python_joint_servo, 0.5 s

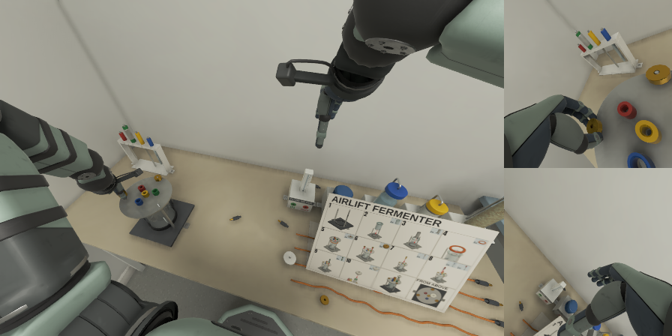R joints 158 8 68 88 74 -31 -11, 458 -23 512, 0 0 -100, 100 0 0, 81, tips 13 -10 103, 18 89 104, 3 90 105, -11 90 102. L joints 155 29 -38 119 15 12 15, 354 554 199, 0 0 -100, -44 -90 0, 17, tips 12 -24 104, 20 -55 106, 5 -54 105, -8 -37 47. Torso joints 745. Base. Camera 132 24 718, 65 19 -73, 27 -96 0
right.servo_j([2.759, 0.140, 1.192, 1.538, 1.294, -0.546, -0.200])
right.gripper.move(0.081)
right.move_thumb(0.013, -0.010, 0.103)
right.move_index(0.018, 0.089, 0.104)
right.move_middle(0.003, 0.090, 0.105)
right.move_ring(-0.011, 0.090, 0.102)
left.servo_j([2.710, 0.507, -0.662, 2.084, 0.265, 0.215, 0.257])
left.gripper.move(0.017)
left.move_thumb(0.012, -0.024, 0.104)
left.move_index(0.020, -0.055, 0.106)
left.move_middle(0.005, -0.054, 0.105)
left.move_ring(-0.008, -0.037, 0.047)
torso.move(0.745)
base.move(0.000, 0.000, 0.000)

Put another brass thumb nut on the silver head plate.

right.servo_j([2.758, 0.141, 1.190, 1.536, 1.294, -0.546, -0.203])
left.servo_j([2.699, 0.643, -1.077, 1.882, -0.664, -0.094, -0.821])
left.gripper.move(0.002)
left.move_thumb(0.014, -0.042, 0.098)
left.move_index(0.018, -0.043, 0.102)
left.move_middle(0.005, -0.046, 0.102)
base.move(0.000, 0.000, -0.001)
